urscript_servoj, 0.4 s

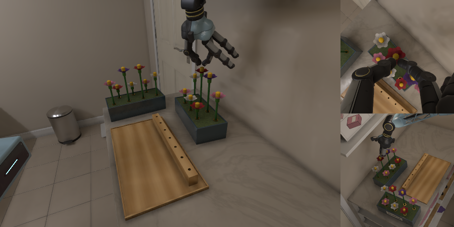R joints -21 34 12 79 0 46 68, 790 441 280, 25 28 -93, 78 -63 2, 1, tips 0 -14 176, 30 124 157, 0 10 178, -30 124 158. Torso joints 440. Camera 543 -266 479, 13 85 -51, 98 -18 -5
servoj([-0.3688, 0.5907, 0.2087, 1.3803, 0.0031, 0.8097, 1.1929])
rq_move(253)
set_thumb([0.000, -0.014, 0.176])
set_index([0.030, 0.124, 0.157])
set_middle([0.000, 0.010, 0.178])
set_ring([-0.030, 0.124, 0.158])
set_torso([0.440])

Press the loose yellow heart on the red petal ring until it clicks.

servoj([-0.3822, 0.6173, 0.2037, 1.3468, -0.0022, 0.8156, 1.2016])
rq_move(255)
set_thumb([0.000, 0.001, 0.170])
set_index([0.030, 0.119, 0.161])
set_middle([0.000, -0.013, 0.168])
set_ring([-0.030, 0.118, 0.162])
